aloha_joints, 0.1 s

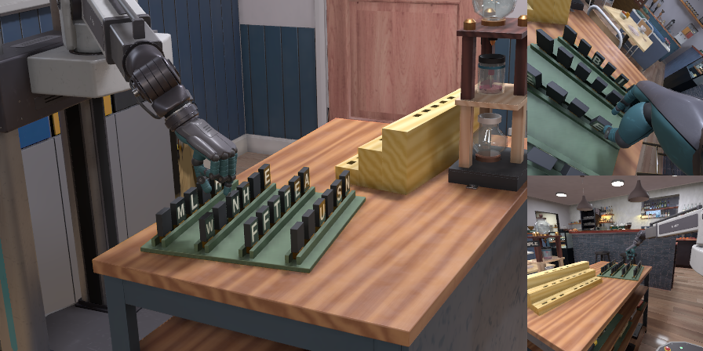R joints 45 81 115 29 -61 -59, 563 -395 105, -5 0 -100, 100 7 -5, 9, tips 15 28 122, 15 67 123, 6 36 87, -9 32 79, -18 32 71. Torso joints 700. Camera 1322 -1745 664, -42 85 -33, 90 42 -5
[0.787, 1.421, 0.115, 0.504, -1.062, -1.023, 0.10, 0.015, 0.028, 0.122, 0.015, 0.067, 0.123, 0.006, 0.036, 0.087, -0.009, 0.032, 0.079, -0.018, 0.032, 0.071, 0.700]

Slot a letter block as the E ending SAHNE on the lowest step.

[0.788, 1.418, 0.115, 0.506, -1.061, -1.029, 0.10, 0.015, 0.028, 0.122, 0.015, 0.068, 0.123, 0.006, 0.036, 0.087, -0.009, 0.032, 0.078, -0.018, 0.032, 0.071, 0.700]
